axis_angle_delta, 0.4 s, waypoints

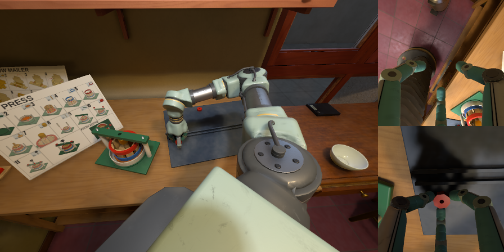R 397 -350 28, 0 0 -100, -93 -37 0, 29, tips 0 -22 147, 22 12 146, -18 10 147. L 472 295 218, 0 0 -100, 98 18 0, 60, tips 0 38 147, 33 -19 147, -33 -19 146. Base. Head -49 46. Camera 78 -61 582, 45 -52 -72, -76 -65 0

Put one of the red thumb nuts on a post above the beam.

right position: 0.0 0.0 0.0; gripper: 1.2; thumb: 0.0 1.1 -0.4; index: -1.3 -0.8 -0.7; middle: 1.4 -0.8 -0.8
left position: 0.0 0.0 0.0; gripper: 6.0; thumb: 0.0 0.0 0.0; index: 0.0 0.0 0.0; middle: 0.0 0.0 0.0
base: 0.0 0.0 0.0
